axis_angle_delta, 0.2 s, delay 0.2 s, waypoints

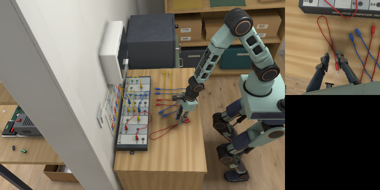R 459 123 826, 28 11 -95, 38 -93 0, 28. Base. Camera 506 942 2005, 12 -65 -75, -99 -7 -10

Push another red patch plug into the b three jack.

position: 1.2 0.0 -0.8; rotation: 0.05 -1.00 0.02 0.3
base: 0.0 0.0 0.0
